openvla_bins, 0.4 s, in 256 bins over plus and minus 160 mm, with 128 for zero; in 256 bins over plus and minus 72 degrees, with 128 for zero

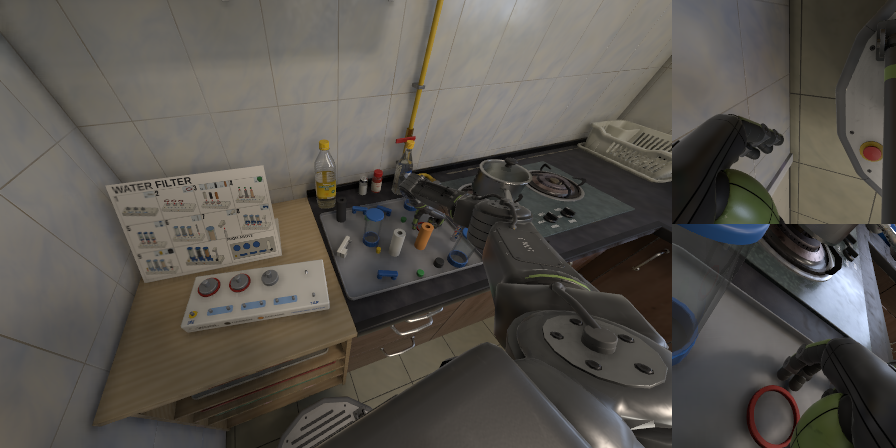R 337 5 850, 0 73 68, 98 -12 13, 66, tips 15 7 125, 24 89 125, 6 86 125, -10 41 61, -22 40 56. L -236 806 546, 54 84 1, 69 -43 -58, 96, tips 15 12 123, 21 -106 124, 4 -106 125, -13 -107 122, -28 -104 102. Base. Head -25 45. Camera 1443, 0 -71 -71

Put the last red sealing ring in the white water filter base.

128 128 128 129 129 127 128 129 132 127 128 124 127 128 124 127 128 129 126 128 129 126 128 128 128 128 128 128 255 128 128 128 128 128 128 128 128 128 128 128 128 128 128 128 128 128 128 128 128
